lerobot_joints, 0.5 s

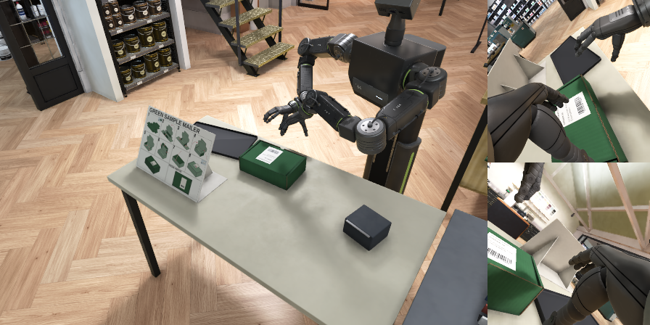R joints -25 75 -33 129 118 54 -61, 393 -299 133, 67 1 -75, 75 1 67, 81, tips 13 -10 103, 18 89 104, 4 90 105, -11 89 102, -23 87 86. L joints 73 13 -90 110 49 -70 49, 401 -115 192, -4 6 -100, -62 78 8, 81, tips 13 11 103, 18 -88 105, 3 -89 106, -11 -90 102, -24 -88 86. Torso joints 802. Base. Camera 1142 898 1023, -34 -71 -62, -88 47 -5
{"right_j1.pos": -25.3, "right_j2.pos": 74.9, "right_j3.pos": -32.6, "right_j4.pos": 129.1, "right_j5.pos": 117.8, "right_j6.pos": 54.3, "right_j7.pos": -61.2, "right_grip.pos": 100, "right_thumb_x.pos": 12.6, "right_thumb_y.pos": -10.2, "right_thumb_z.pos": 103.1, "right_index_x.pos": 18.1, "right_index_y.pos": 88.7, "right_index_z.pos": 104.3, "right_middle_x.pos": 3.5, "right_middle_y.pos": 89.5, "right_middle_z.pos": 105.5, "right_ring_x.pos": -10.6, "right_ring_y.pos": 89.0, "right_ring_z.pos": 102.0, "right_little_x.pos": -23.2, "right_little_y.pos": 86.7, "right_little_z.pos": 86.3, "left_j1.pos": 73.1, "left_j2.pos": 13.2, "left_j3.pos": -89.9, "left_j4.pos": 110.1, "left_j5.pos": 49.0, "left_j6.pos": -69.7, "left_j7.pos": 48.7, "left_grip.pos": 100, "left_thumb_x.pos": 12.5, "left_thumb_y.pos": 10.6, "left_thumb_z.pos": 102.9, "left_index_x.pos": 17.7, "left_index_y.pos": -87.7, "left_index_z.pos": 104.7, "left_middle_x.pos": 3.0, "left_middle_y.pos": -89.2, "left_middle_z.pos": 105.5, "left_ring_x.pos": -10.7, "left_ring_y.pos": -89.7, "left_ring_z.pos": 102.4, "left_little_x.pos": -24.1, "left_little_y.pos": -87.6, "left_little_z.pos": 85.7, "t1.pos": 802.1, "forward.pos": 0.0, "left.pos": 0.0, "turn_left.pos": 0.0}

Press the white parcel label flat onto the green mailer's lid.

{"right_j1.pos": -28.2, "right_j2.pos": 84.2, "right_j3.pos": -30.1, "right_j4.pos": 130.1, "right_j5.pos": 119.2, "right_j6.pos": 57.0, "right_j7.pos": -53.7, "right_grip.pos": 100, "right_thumb_x.pos": 12.7, "right_thumb_y.pos": -10.3, "right_thumb_z.pos": 103.1, "right_index_x.pos": 18.0, "right_index_y.pos": 88.6, "right_index_z.pos": 104.3, "right_middle_x.pos": 3.6, "right_middle_y.pos": 90.0, "right_middle_z.pos": 105.5, "right_ring_x.pos": -10.5, "right_ring_y.pos": 89.7, "right_ring_z.pos": 101.8, "right_little_x.pos": -23.2, "right_little_y.pos": 88.2, "right_little_z.pos": 85.6, "left_j1.pos": 80.7, "left_j2.pos": 16.8, "left_j3.pos": -92.5, "left_j4.pos": 116.8, "left_j5.pos": 54.4, "left_j6.pos": -68.9, "left_j7.pos": 53.3, "left_grip.pos": 100, "left_thumb_x.pos": 12.4, "left_thumb_y.pos": 11.1, "left_thumb_z.pos": 103.8, "left_index_x.pos": 17.7, "left_index_y.pos": -89.2, "left_index_z.pos": 103.5, "left_middle_x.pos": 3.0, "left_middle_y.pos": -89.4, "left_middle_z.pos": 105.5, "left_ring_x.pos": -10.6, "left_ring_y.pos": -90.2, "left_ring_z.pos": 102.3, "left_little_x.pos": -24.0, "left_little_y.pos": -87.4, "left_little_z.pos": 85.7, "t1.pos": 801.8, "forward.pos": 0.0, "left.pos": 0.1, "turn_left.pos": 0.0}
